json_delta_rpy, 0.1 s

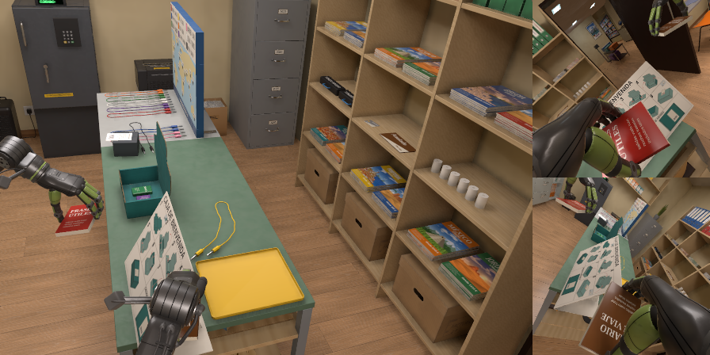R 461 -280 1184, 11 13 -98, 64 75 17, 96, tips 15 -17 120, 22 108 123, 4 108 124, -13 108 121, -28 102 104. L 440 154 1178, 14 -15 -98, -73 65 -20, 80, tips 15 0 125, 21 -95 126, 4 -95 125, -13 -95 122, -28 -93 108. Base. Camera 124 -823 1899, 61 59 -52, 73 -68 7

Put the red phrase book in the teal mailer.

{"right": {"position": {"x": -0.4, "y": 0.0, "z": 0.2}, "grip": 0.99}, "left": {"position": {"x": -0.4, "y": 0.0, "z": 0.2}, "grip": 0.68}, "base": {"forward": -0.9, "left": 15.1, "turn_left": -1.3}}
